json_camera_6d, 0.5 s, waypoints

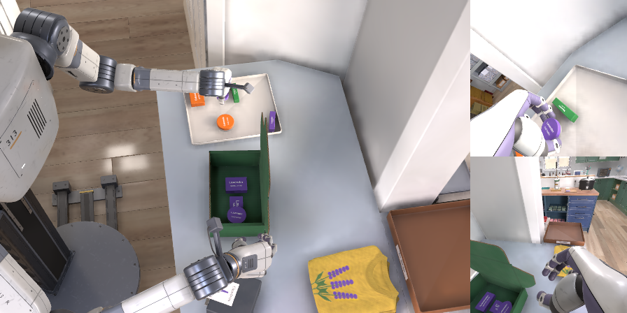R 39 194 1385, -4 -16 99, 100 -1 3, 26, tips 15 26 124, 23 67 125, 6 67 125, -10 40 67, -22 39 60. L -37 -194 1874, -2 49 87, -15 86 -49, 32, tips 15 -22 124, 24 -67 125, 7 -69 125, -10 -40 64, -21 -39 57. Base. Camera 2443, 2 -49 -87
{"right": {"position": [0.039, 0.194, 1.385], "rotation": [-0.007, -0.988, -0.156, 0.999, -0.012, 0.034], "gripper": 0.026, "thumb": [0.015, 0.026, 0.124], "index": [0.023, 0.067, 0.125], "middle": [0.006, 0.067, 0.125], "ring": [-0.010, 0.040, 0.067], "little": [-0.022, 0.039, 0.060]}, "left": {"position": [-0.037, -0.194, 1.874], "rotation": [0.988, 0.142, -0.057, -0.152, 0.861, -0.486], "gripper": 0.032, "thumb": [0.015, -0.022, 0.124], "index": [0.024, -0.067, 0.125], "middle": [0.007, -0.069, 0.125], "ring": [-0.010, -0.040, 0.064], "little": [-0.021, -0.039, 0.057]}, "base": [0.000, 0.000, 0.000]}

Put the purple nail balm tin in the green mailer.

{"right": {"position": [0.039, 0.194, 1.385], "rotation": [-0.007, -0.988, -0.156, 0.999, -0.012, 0.034], "gripper": 0.025, "thumb": [0.015, 0.026, 0.124], "index": [0.023, 0.067, 0.126], "middle": [0.006, 0.067, 0.125], "ring": [-0.010, 0.040, 0.066], "little": [-0.021, 0.039, 0.060]}, "left": {"position": [-0.036, -0.213, 1.840], "rotation": [0.988, 0.142, -0.057, -0.152, 0.861, -0.486], "gripper": 0.017, "thumb": [0.016, -0.032, 0.122], "index": [0.023, -0.062, 0.124], "middle": [0.006, -0.063, 0.123], "ring": [-0.009, -0.040, 0.058], "little": [-0.020, -0.040, 0.052]}, "base": [0.000, 0.000, 0.000]}
